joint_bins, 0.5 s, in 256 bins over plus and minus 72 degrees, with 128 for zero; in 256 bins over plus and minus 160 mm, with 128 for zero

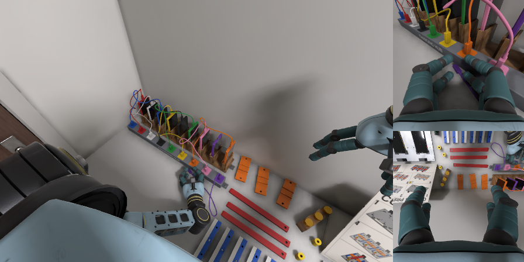R joints 94 36 -80 102 -84 101 157, 453 -110 427, 0 0 -100, 0 100 0, 112, tips 19 -66 131, 19 66 131, -19 66 131, -19 -66 131. L joints -5 13 -43 67 108 74 32, 405 276 29, 70 65 -31, 68 -73 -1, 19, tips 19 18 131, 19 -17 131, -19 -18 131, -19 17 131. Torso joints 878. Base. Camera 116 44 772, 52 36 -78, 57 -82 0

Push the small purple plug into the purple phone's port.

128 128 128 128 128 128 128 255 128 128 128 128 128 128 128 128 128 128 128 128 128 123 132 126 129 135 129 44 128 128 128 128 128 128 128 128 128 128 128 128 128 128 128 128
